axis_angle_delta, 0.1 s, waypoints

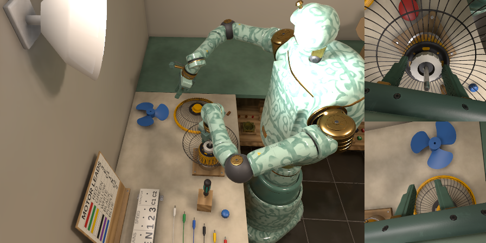R 511 -268 1011, 42 -2 -91, -6 -100 0, 36. L 387 9 938, 0 1 -100, -58 82 1, 66. Base. Camera 552 761 1964, -4 -66 -75, -100 8 -2

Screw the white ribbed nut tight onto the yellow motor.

right position: -0.1 0.0 0.0; rotation: 0.69 0.39 -0.61 0.4
left position: 0.0 0.0 0.0; rotation: 0.00 -0.01 1.00 50.6
base: 0.0 -0.1 0.0
